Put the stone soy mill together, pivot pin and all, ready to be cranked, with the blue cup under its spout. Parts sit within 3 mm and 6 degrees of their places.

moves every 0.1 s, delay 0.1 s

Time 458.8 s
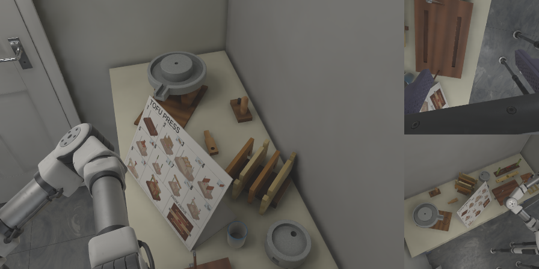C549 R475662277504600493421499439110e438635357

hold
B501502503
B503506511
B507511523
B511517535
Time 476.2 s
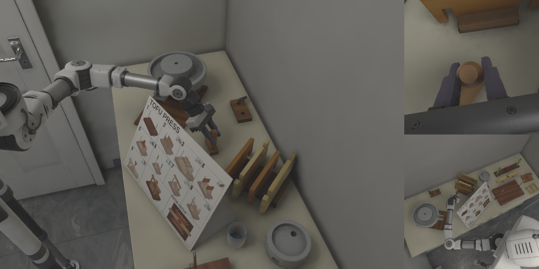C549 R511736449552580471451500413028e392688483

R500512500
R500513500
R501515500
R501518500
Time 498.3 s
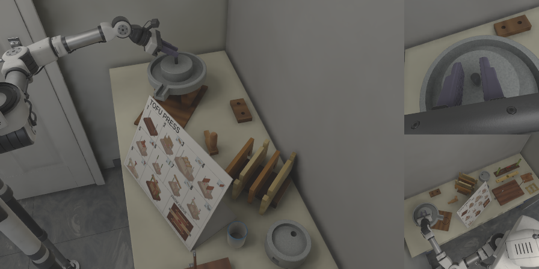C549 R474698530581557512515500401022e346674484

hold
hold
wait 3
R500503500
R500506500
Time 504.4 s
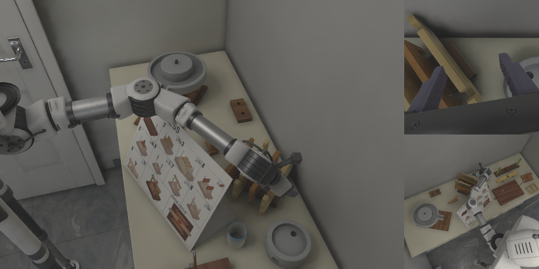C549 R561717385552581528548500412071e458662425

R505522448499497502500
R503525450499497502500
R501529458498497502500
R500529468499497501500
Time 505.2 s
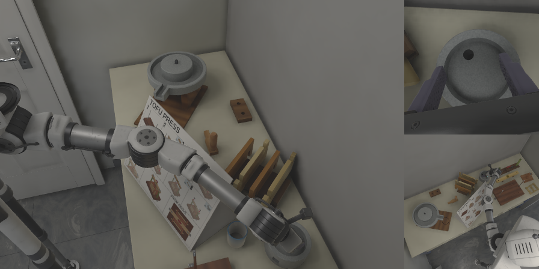C549 R563735357546584529554500416071e462673390

hold
hold
R500503499
R500507498
R500511498
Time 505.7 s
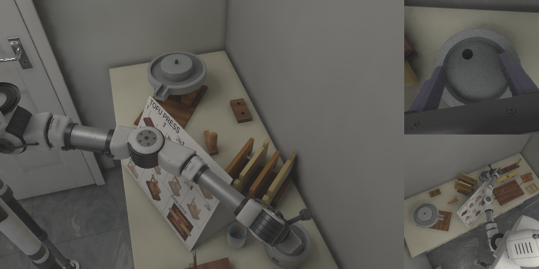C549 R563736357546584529554500416071e462673389

R500513499
R500512500
R500510500500500500521
R500507500
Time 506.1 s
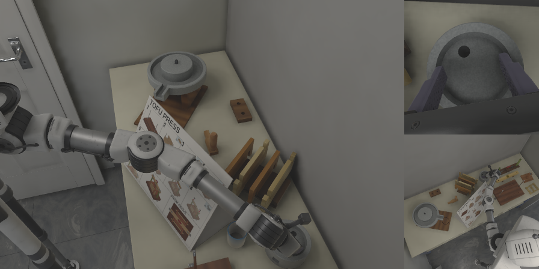C549 R562741356546584529554500416071e461676387

R500506500
hold
hold
hold
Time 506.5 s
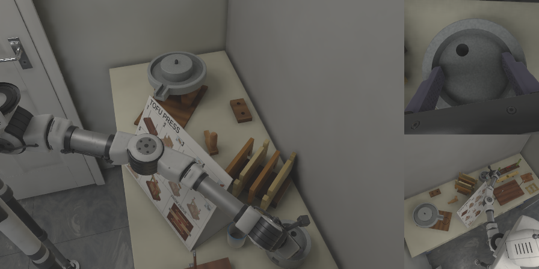C549 R563743356546584529554500416079e461677387

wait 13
R500495500
R500488500
R500477502500498500500
R500462503500497500500
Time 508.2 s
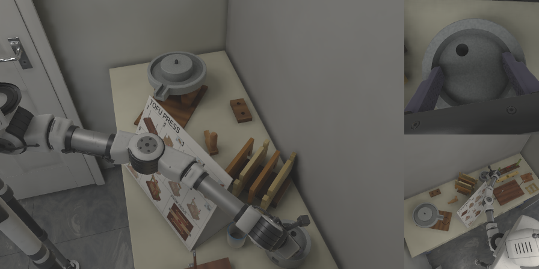C549 R562743356545584529554500416079e461677387

R500447506500494499500
R499440509500493498500
R500438517501492498500
R499439524501491499500
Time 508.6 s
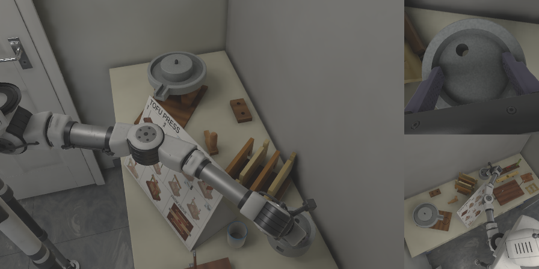C549 R562725359543584532561500420079e462669389

R498442531501491499500
R497447537500491498500
R496452542500491498500
R495456546501491499500
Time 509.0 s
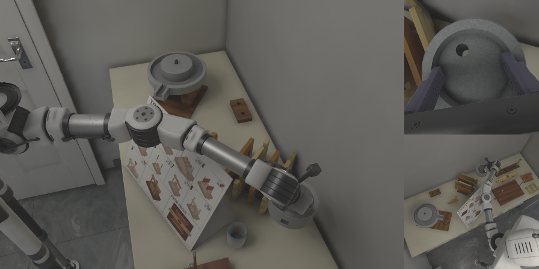C549 R562705372538585537570500429079e462658396

R493460549501491499500
R490465550501491499500
R489469553501491499500
R487472553501492499500
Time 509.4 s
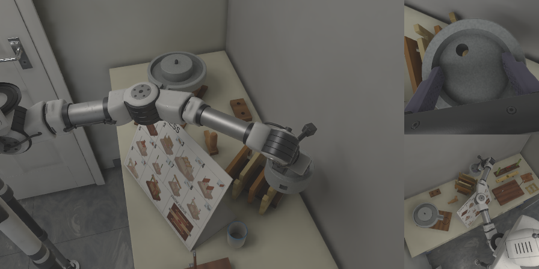C549 R560692393533584542579500438079e461651408

R485476554501492499500
R484478553500491499500
R482481554500491499500
R481482554501491499500
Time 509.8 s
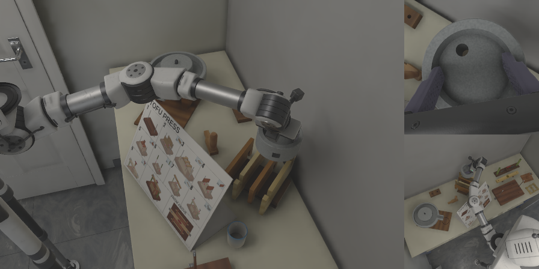C549 R555685416527585546586500449079e457647424

R478484554501491499500
R477485553501491499500
R475488552501492500500
R474489551501492500500
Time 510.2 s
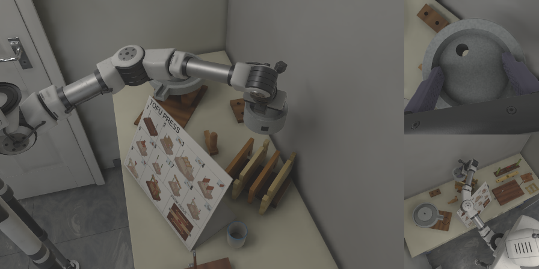C549 R546682438522584549592500460079e450644439

R473490551501491500500
R472490551501491499500
R470492550501491499500
R469493549501491499500
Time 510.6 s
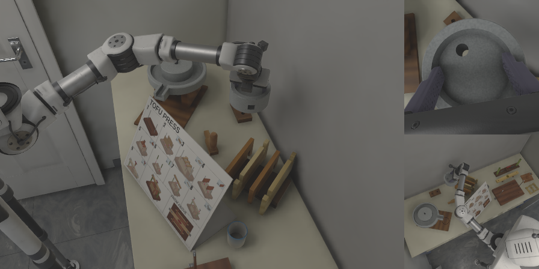C549 R536680460516584552596500471079e442643452

R468494548501491500500
R467494547501491500500
R465495546501491500500
R463495545501492500500
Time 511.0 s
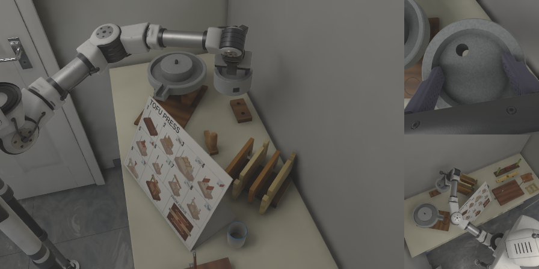C549 R523681481509584553599500484079e431642464

R462496544501492500500e470502522
R461497542500491500500
R460498541500491500500
R459498541501491500500
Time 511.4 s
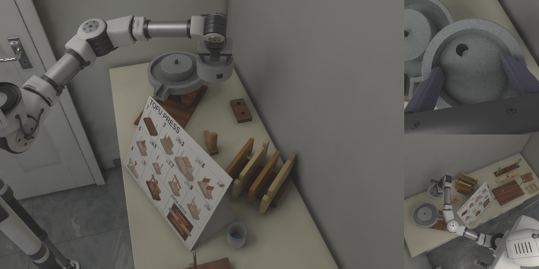C549 R508682500502585553600500496079e419644473

R458499540501491500500
R457500538501491500500
R456501536501491500500
R456502534501492500500
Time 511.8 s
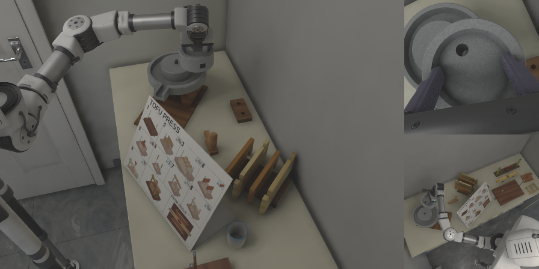C549 R491685517495584553600500508079e406645480

R458503530501492500500
R463503524501493500500
R474503515501495500500
R485501507501497500500
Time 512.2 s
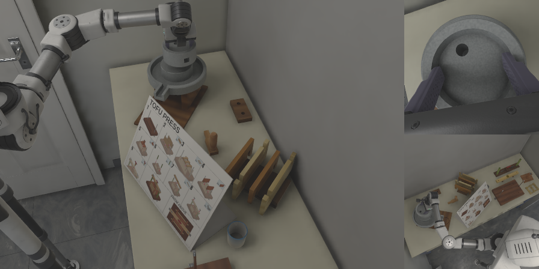C549 R475689530490584553598500519079e393646485

R494498501
hold
hold
hold
hold
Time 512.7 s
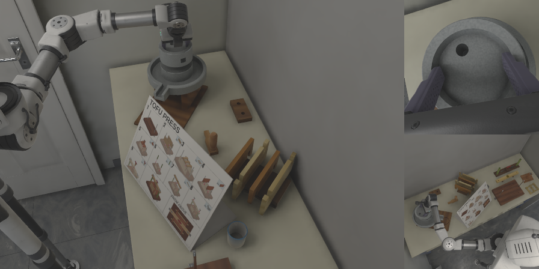C549 R473691531489584552598500521079e390647485

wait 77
R499498497501500499500
R499503496
R499507496
R499506498
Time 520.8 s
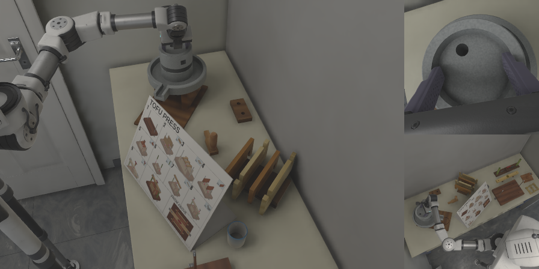C549 R473693531489585552598499521079e390648486

R499505498
R499504498
R500502498
R500502498
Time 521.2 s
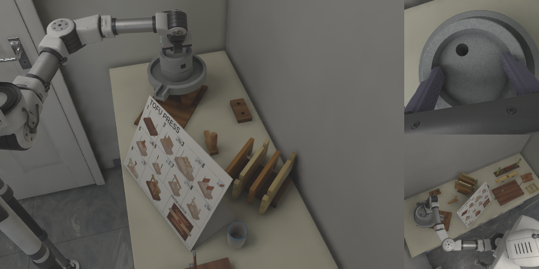C549 R472697531489584553598500521079e390651486

R500503499
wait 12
R500503499501500499491
hold
hold
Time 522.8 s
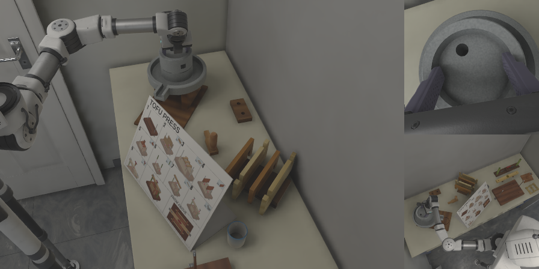C549 R472697531489584553598500521079e390651486

hold
hold
hold
R500497500499500500493
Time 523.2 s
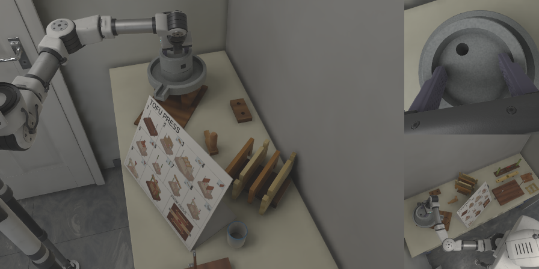C549 R472697531489584554598499521070e390651486

R500490499499501500481
R501480498500506500500
R503475496500512500500
R506474491500517500500
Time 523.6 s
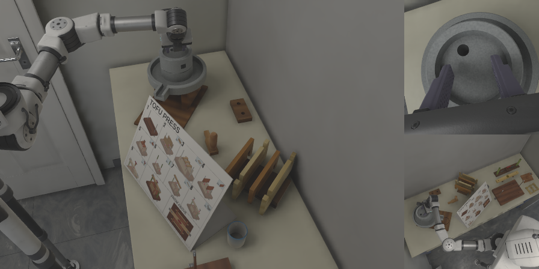C549 R473693530491584554598499518051e389649486

R510479484500519500500
R513487478501519500500
R514494475501519500500
R515501473500519500500
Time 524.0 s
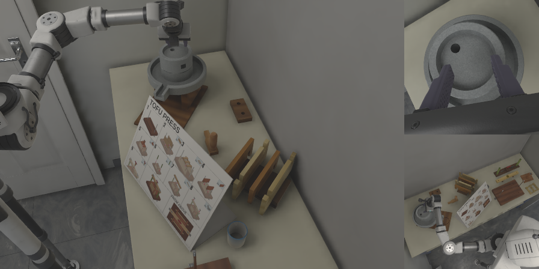C549 R476685524505584555600499492051e384644486

R515505473500519500500
R515508473500520500500
R515508473500520500500
R515510473500519500500
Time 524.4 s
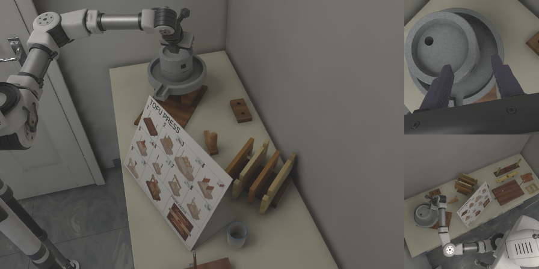C549 R482686513520583552594500465051e381646487

R515511473500519500500
R514513474500520500500e496515503
R513513474500520500500
R513513474500519500500
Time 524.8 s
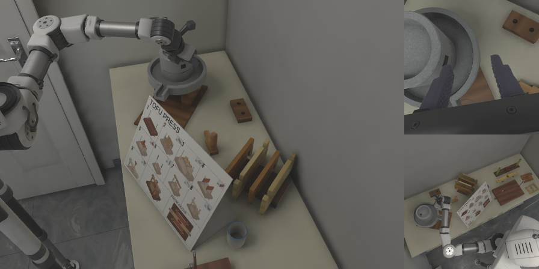C549 R488690502533583545580500440051e380650487

R513513474500519500500
R513514474500519500500
R513515474500519500500
R513515474500520499500
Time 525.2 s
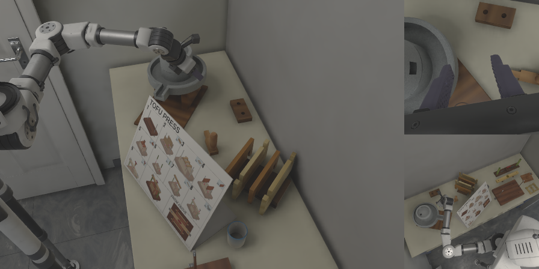C549 R493696491544583534561500421051e380655488

R513515474500520499500
R512515474500519500500
R512515474500519500500
R511516475500519500500
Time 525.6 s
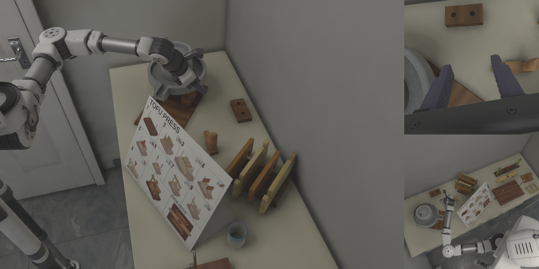C549 R499702480552583521537500407051e381660488

R511516474500520500500
R511516474500520500500
R511517475500519500500
R511517476500519499500
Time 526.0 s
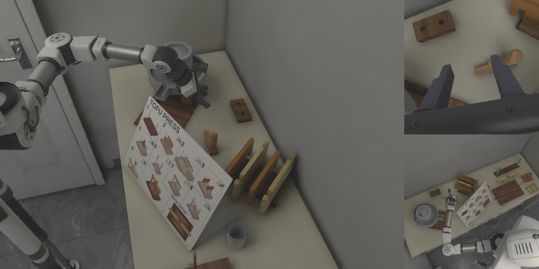C549 R503709470556583506509500400051e383665488

R510517475499519499500
R510518476500519500500
R509519476500519500500
R509520477500520500500
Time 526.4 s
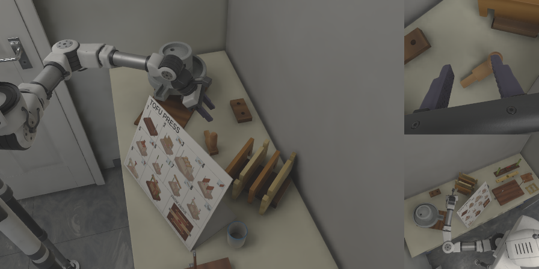C549 R507716460556583490482500402051e387671487

R508520479500519500500
R506517484500516500500
R503514490500511499500
R501508496500506499500
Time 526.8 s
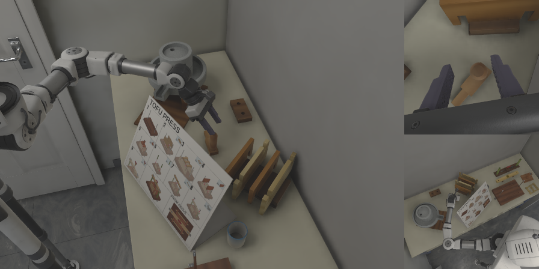C549 R511724451551582476457500410051e393676486

R500503499500502500500
hold
hold
R500504500
